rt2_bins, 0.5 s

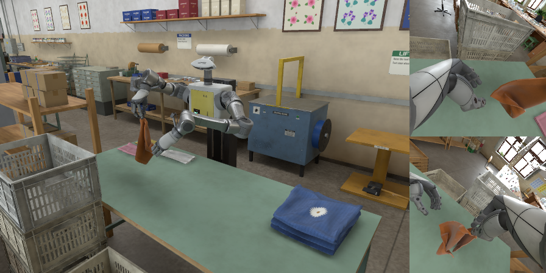R 710 60 1173, 1 0 -100, 99 14 1, 0, tips 17 40 135, 25 55 136, 4 52 135, -11 51 131. L 736 220 1029, -22 -73 -65, -95 2 30, 36, tips 14 -25 134, 24 -77 135, 7 -77 136, -11 -77 131. Base. Camera 1666 1351 1600, -71 -62 -33, -65 76 -1

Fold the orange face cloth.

0 128 128 128 128 128 128 255 128 128 128 128 128 128 128 128 128 128 128 128 127 97 116 108 137 137 167 128 128 128 128 128 128 128 128 128 128 128 128 128 128 128
